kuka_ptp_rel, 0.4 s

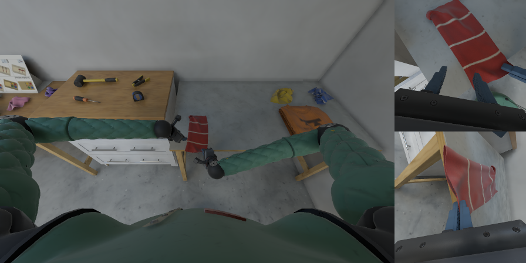R joints 58 39 -116 126 -19 -75 21, 538 -39 812, 79 26 -55, 57 0 82, 3. L joints 65 51 -98 129 32 -57 44, 600 95 895, 43 -33 -84, -72 -68 -10, 56. Torso joints 802. Base. Head 0 53. Camera 136 1 1553, 60 0 -80, 0 -100 0

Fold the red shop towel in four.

R: PTP_REL {A1 0.00, A2 -0.01, A3 0.00, A4 -0.07, A5 0.01, A6 0.06, A7 0.02}
R: GRIP(1.1)
L: PTP_REL {A1 -3.12, A2 1.65, A3 -3.18, A4 4.09, A5 -17.20, A6 -0.08, A7 -2.49}
